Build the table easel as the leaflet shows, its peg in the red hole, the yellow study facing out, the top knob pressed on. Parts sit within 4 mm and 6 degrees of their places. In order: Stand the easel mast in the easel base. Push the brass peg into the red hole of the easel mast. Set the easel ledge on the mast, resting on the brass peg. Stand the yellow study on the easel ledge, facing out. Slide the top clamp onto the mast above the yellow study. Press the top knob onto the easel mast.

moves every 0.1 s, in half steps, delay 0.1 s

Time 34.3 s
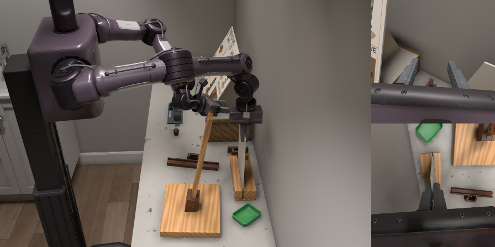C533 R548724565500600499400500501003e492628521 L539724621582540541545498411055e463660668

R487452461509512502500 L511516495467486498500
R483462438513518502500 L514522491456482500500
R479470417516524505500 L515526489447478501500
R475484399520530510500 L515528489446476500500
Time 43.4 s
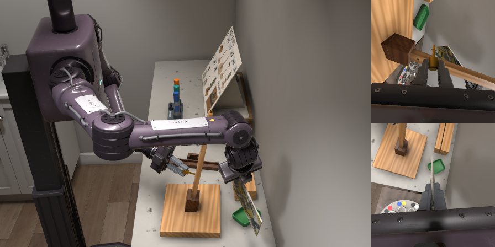C533 R536709495505584554593476527003e458637451 L494750551579524444536407512017e413708656

L475500457511512478500
R498498503 L487500473508508486500
L497500488
L497500498
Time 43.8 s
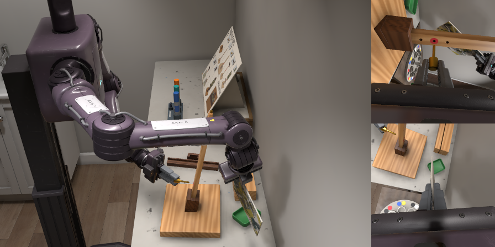C533 R536709495505584554593476527003e458637451 L488750540577515438519402499017e414710650

hold
hold
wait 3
L500500503
hold
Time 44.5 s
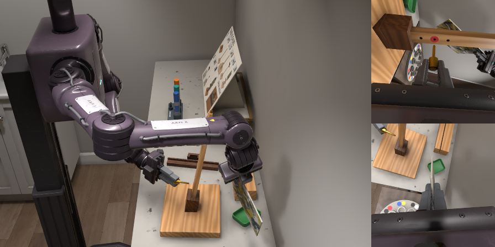C533 R536709495505584554593476527003e458637451 L488750540577515438519402499017e414710650

hold
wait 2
L499498502
L502500501
L506500502
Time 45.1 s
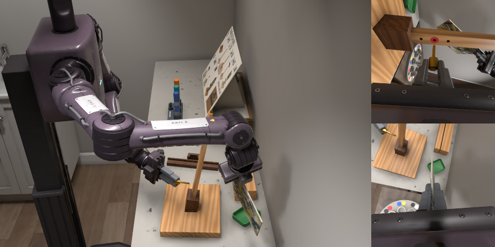C533 R536709495505584554593476527003e458637451 L488750540577515438519402499017e415710650

L506500502500498497500
L506500502
L506500502
L509498502
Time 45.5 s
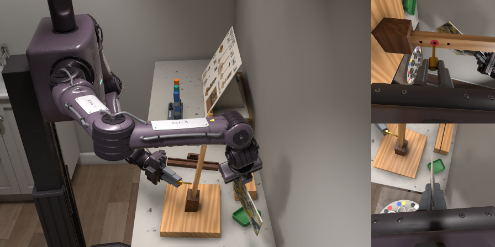C533 R536709495505584554593476527003e458637451 L490751540578515439518402499017e415711649

L509500502
L509500502
L509500502
L509500502
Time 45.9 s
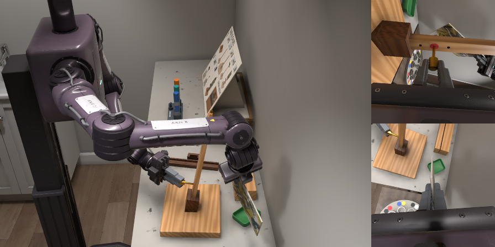C533 R536709495505584554593476527003e458637451 L493751540578515439518402499017e416711648

L509500502
L509500502
L509500502
L509500502
